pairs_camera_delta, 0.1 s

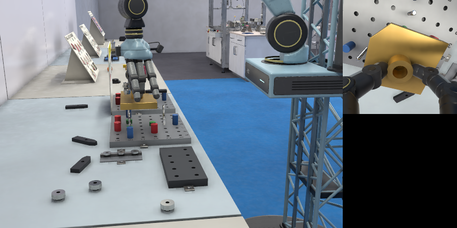R -117 -78 1343, 3 97 23, 38 20 -90, 32, tips 0 -29 175, 30 108 170, 0 26 178, -30 99 175. Base. Camera 427, -1 -96 -27

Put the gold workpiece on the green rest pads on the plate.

position x=+0 y=-3 z=-1 rotation rx=-0.1 ry=+0.0 rz=+0.0 grip=-15 thumb thumb_x=+0 thumb_y=+26 thumb_z=-10 index index_x=+0 index_y=+1 index_z=+0 middle middle_x=+0 middle_y=-37 middle_z=-18 ring ring_x=+0 ring_y=+0 ring_z=+0 | base forward=+0 left=+0 turn_left=+0.0
